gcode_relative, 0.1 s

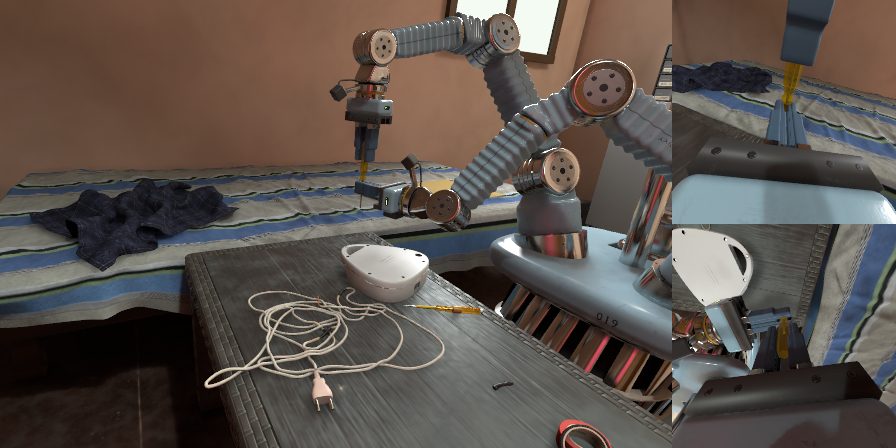R 500 -348 621, 0 0 -100, 34 -94 0, 16. L 500 -349 546, 34 -94 0, -94 -34 0, 4. Camera 964 404 763, -44 -83 -33, -89 45 6

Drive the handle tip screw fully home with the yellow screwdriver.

T1 G91 G1 X0.0 Y0.0 Z0.0 A0.0 B0.0 C0.0 S0.0
T2 G91 G1 X0.0 Y0.0 Z0.0 A0.0 B0.0 C0.0 S32.8
